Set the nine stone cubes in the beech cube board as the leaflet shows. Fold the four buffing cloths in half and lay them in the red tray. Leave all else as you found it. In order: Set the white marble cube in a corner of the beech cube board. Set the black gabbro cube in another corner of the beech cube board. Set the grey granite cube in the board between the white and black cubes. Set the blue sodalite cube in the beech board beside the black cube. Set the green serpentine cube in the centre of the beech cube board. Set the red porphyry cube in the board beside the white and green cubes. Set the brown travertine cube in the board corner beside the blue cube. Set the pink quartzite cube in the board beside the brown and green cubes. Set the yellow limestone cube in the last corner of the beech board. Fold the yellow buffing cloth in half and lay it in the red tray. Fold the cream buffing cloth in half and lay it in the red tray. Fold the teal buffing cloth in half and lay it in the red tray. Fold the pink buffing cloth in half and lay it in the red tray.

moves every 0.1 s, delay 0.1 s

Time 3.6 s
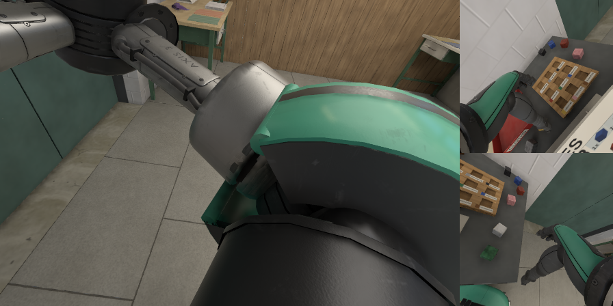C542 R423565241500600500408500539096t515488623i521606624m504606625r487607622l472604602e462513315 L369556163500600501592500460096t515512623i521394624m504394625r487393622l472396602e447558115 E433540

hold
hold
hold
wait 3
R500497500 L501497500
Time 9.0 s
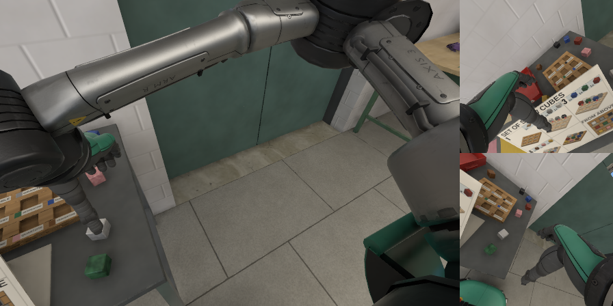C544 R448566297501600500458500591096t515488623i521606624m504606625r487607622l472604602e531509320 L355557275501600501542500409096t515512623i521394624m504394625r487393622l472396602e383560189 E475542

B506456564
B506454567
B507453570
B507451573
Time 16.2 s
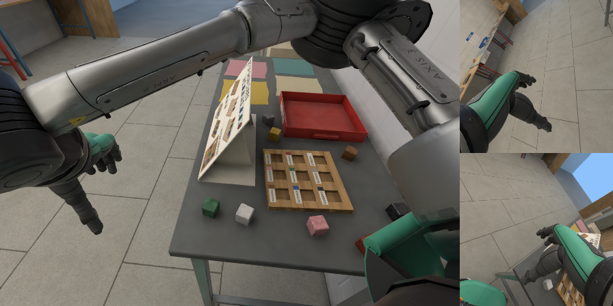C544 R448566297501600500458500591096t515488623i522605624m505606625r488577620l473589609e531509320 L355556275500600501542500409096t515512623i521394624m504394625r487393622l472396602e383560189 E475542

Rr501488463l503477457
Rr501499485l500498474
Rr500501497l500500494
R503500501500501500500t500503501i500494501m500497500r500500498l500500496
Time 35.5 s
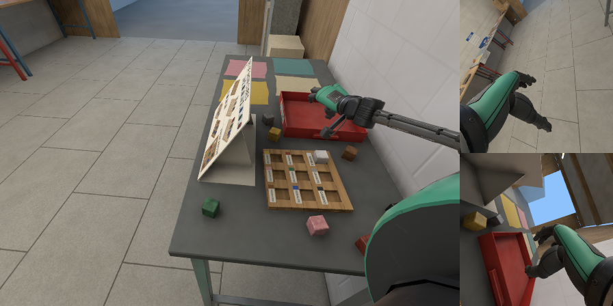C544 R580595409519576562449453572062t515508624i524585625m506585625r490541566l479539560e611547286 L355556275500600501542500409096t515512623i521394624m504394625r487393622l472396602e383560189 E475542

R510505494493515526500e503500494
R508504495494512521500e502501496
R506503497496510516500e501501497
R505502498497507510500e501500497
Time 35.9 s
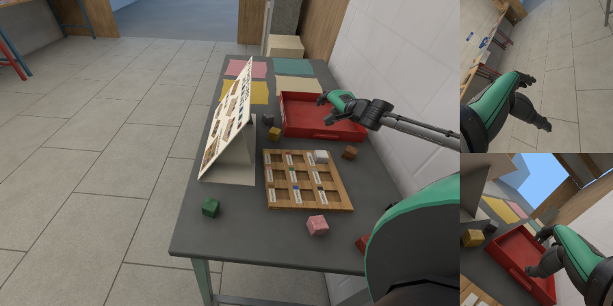C544 R583598406500586552485449585062t515508624i524585625m506585625r490541566l479539560e613548283 L355556275500600501542500409096t515512623i521394624m504394625r487393622l472396602e383560189 E475542

R503501498498504505500e501499498
hold
hold
R500499500500500500500
hold
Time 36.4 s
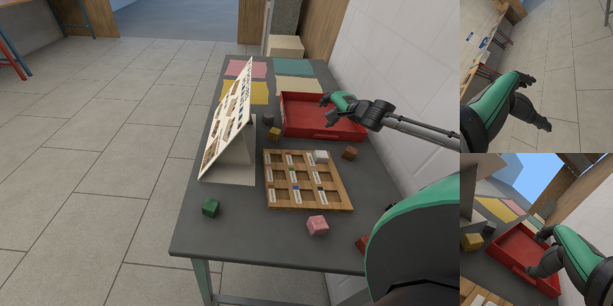C544 R584599406496587550493450586062t515508624i524585625m506585625r490541566l479539560e613548283 L355556275500600501542500409096t515512623i521394624m504394625r487393622l472396602e383560189 E475542

R500500500
Re498512498
R499500500e496522494
Re494526493
R499499500e492528493
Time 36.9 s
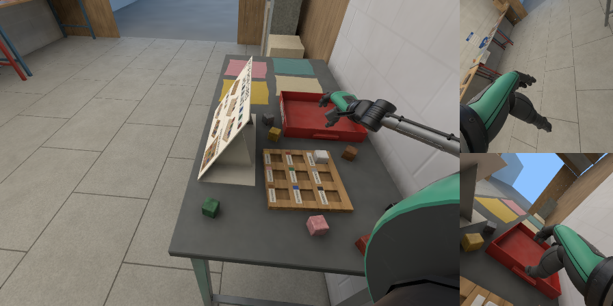C544 R584599406496587550493450586062t515508624i524585625m506585625r490541566l479539560e612552282 L355556275500600501542500409096t515512623i521394624m504394625r487393622l472396602e383560189 E475542

R499500500500499500500e489531494
Re486532494
R499500500e483533495
R499499500e479534497
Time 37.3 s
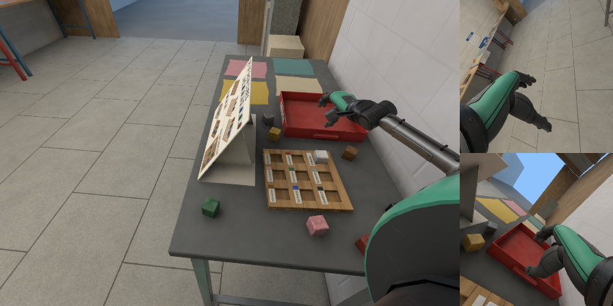C544 R584599406496587550493450586062t515508624i524585625m506585625r490541566l479539560e607565279 L355556275500600501542500409096t515512623i521394624m504394625r487393622l472396602e383560189 E475542

R499499501e474535498
Re470533500
R499500500e468530502
R499499500500500500500e477519502
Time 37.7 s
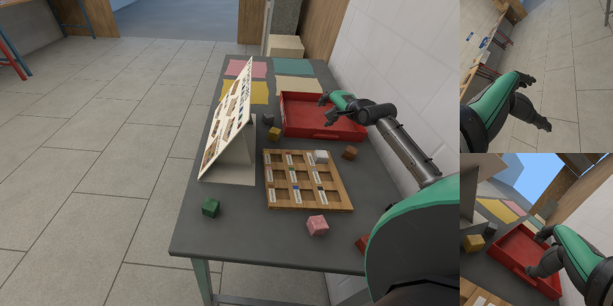C544 R584598406496587550493450586062t515508624i524585625m506585625r490541566l479539560e597579278 L355556275500600501542500409096t515512623i521394624m504394625r487393622l472396602e383560189 E475542

Re490507501
hold
hold
hold
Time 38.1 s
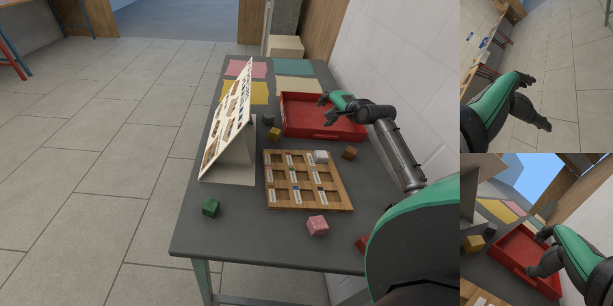C544 R584599406496587550493450586062t515508624i524585625m506585625r490541566l479539560e591585279 L355556275500600501542500409096t515512623i521394624m504394625r487393622l472396602e383560189 E475542

R508500491498500499500t500498500i500502500m500502500
R517500481496500497500
R524500472494501496500
R527501467492501496500
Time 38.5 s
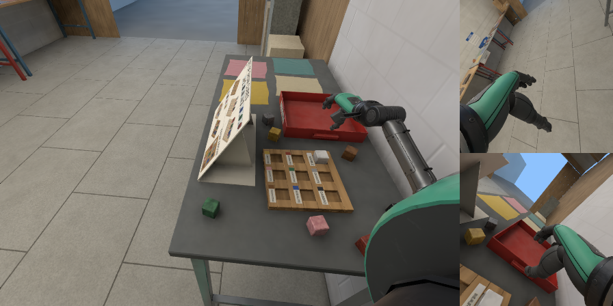C544 R589599400499589546492454588065t515507624i524587625m506587625r490541566l479539560e593584275 L355557275501600500542500409096t515512623i521394624m504394625r487393622l472396602e383560189 E475542

R527502465492501496500
R527502466492501495500
R525503466491501495500
R523504466491501495500
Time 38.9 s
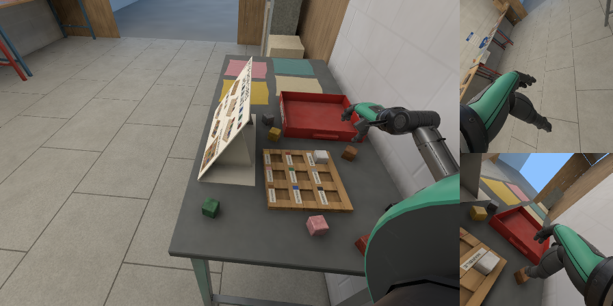C544 R601600385506593536491465593066t515506624i524587625m506587625r490541566l479539560e599582265 L355556275500600501542500409096t515512623i521394624m504394625r487393622l472396602e383560189 E475542

R522506466492501496500
R521506466492501495500
R519507467491501495500
R518507468491501495500
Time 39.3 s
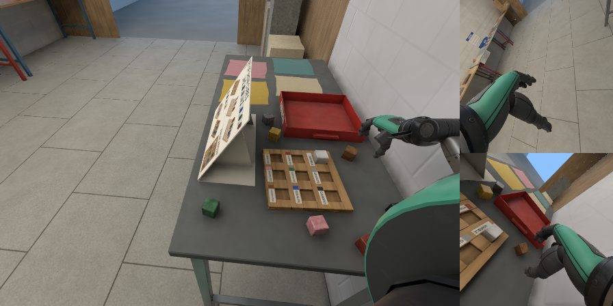C544 R611602370513596524490477597066t515506624i524587625m506587625r490541566l479539560e602580254 L355556275500600501542500409096t515512623i521394624m504394625r487393622l472396602e383560189 E475542

R517508468491501496500
R515509468492501496500
R514509469492501495500
R513510469492501495500
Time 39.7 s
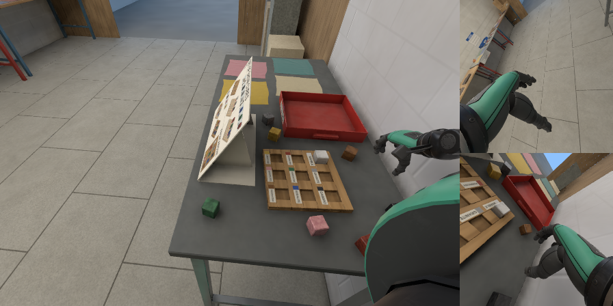C544 R618606355520597512490489599066t515506624i524587625m506587625r490541566l479539560e603579245 L355556275500600501542500409096t515512623i521394624m504394625r487393622l472396602e383560189 E475542

R511511469493501496500
R510513469494501497500
R509518469
R507523470
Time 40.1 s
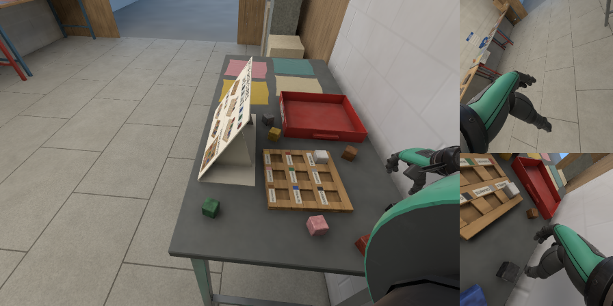C544 R622611343525597504491499600066t515506624i524587625m506587625r490541566l479539560e602578236 L355556275500600501542500409096t515512623i521394624m504394625r487393622l472396602e383560189 E475542

R504521476
R502515484
R500508492499500500500
R500503498
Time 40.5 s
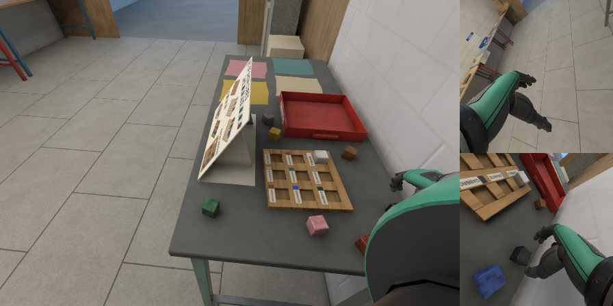C544 R625620332526597502492500600066t515506624i524587625m506587625r490541566l479539560e598579226 L355556275500600501542500409096t515512623i521394624m504394625r487393622l472396602e383560189 E475542

hold
hold
hold
R501506501
R502514501
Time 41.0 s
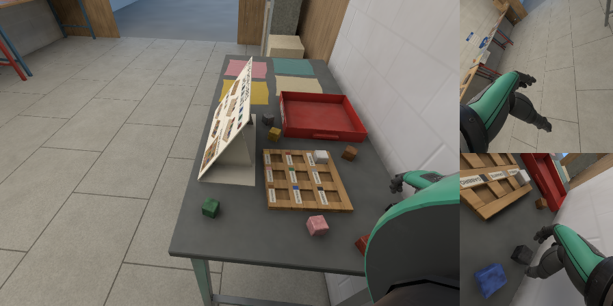C544 R625620332526597502491500600066t515506624i524587625m506587625r490541566l479539560e597579226 L355556275500600501542500409096t515512623i521394624m504394625r487393622l472396602e383560189 E475542

R502521501
R503524501
R503520501
R502514501501500500500
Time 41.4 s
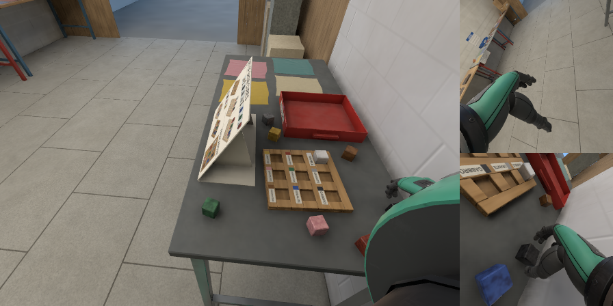C544 R625627332526597502492501600066t515506624i524587625m506587625r490541566l479539560e596580227 L355556275500600501542500409096t515512623i521394624m504394625r487393622l472396602e383560189 E475542

R501507500
hold
hold
hold
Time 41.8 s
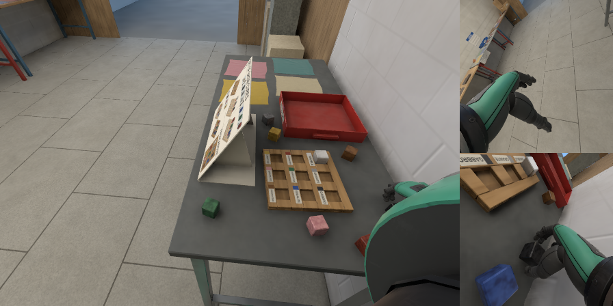C544 R626632332526597502492500600066t515506624i524587625m506587625r490541566l479539560e595581227 L355556275500600501542500409096t515512623i521394624m504394625r487393622l472396602e383560189 E475542

R500500500
Rt500503500i500497500m500497500
Rt500506500i500495500m500495500
Ri500495500m500495500
Rt500505500i500495500m500495500
Rt500504500i500495500m500495500
Rt500504500i500495500m500495500
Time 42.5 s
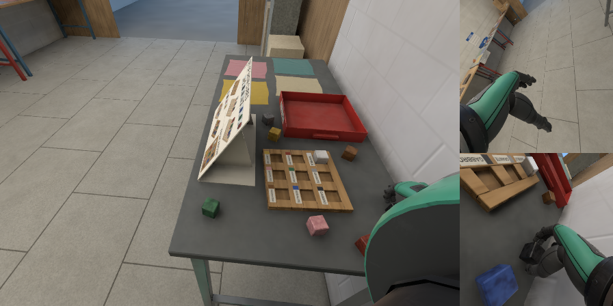C544 R626632332526597502492500600055t515512624i524582625m506582625r490541566l479539560e595581227 L355556275500600501542500409096t515512623i521394624m504394625r487393622l472396602e383560189 E475542

Rt500504500i500495500m500495500
Rt500504500i500495500m500495500
Rt500499500i500495500m500495500
Ri500495500m500495500
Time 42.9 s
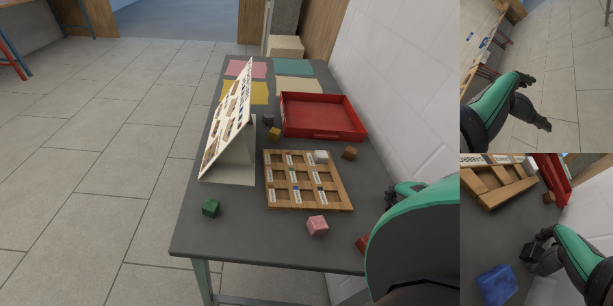C544 R626632332526597502492500600046t515515624i524576625m506576625r490541566l479539560e595581227 L355556275500600501542500409096t515512623i521394624m504394625r487393622l472396602e383560189 E475542

Ri500495500m500495500
Ri500495500m500495500
Ri500495500m500495500
Rt500502500i500499500m500499500
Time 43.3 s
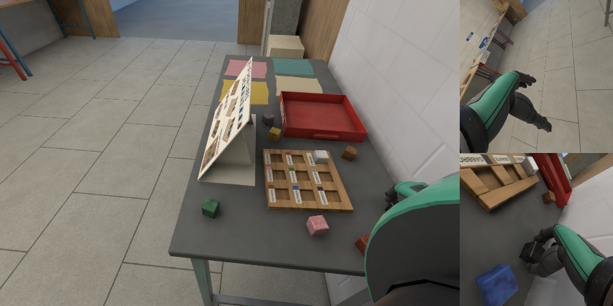C544 R626632332526597503492500600040t515514624i524569625m506569625r490541566l479539560e595581227 L355556275500600501542500409096t515512623i521394624m504394625r487393622l472396602e383560189 E475542

Rt501511499i499497499m500497499r500500499l500500499
Rt502522497i499492498m500493497r500500497l500500497
Rt502530493i498487496m499488495l501500497
Rt502528493i498486496m499487495r500500497
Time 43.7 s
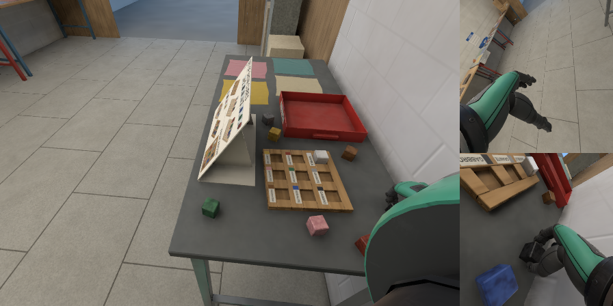C544 R626632332526597502492500600036t515517624i524567625m506568625r490541565l478539558e595581227 L355556275500600501542500409096t515512623i521394624m504394625r487393622l472396602e383560189 E475542

Rt502529492i498483495m499484494r500500497l501501498
Rl500500498
Rr500500497l500500498
Rt502530492i498484495m500486494r500500497l500500498
hold
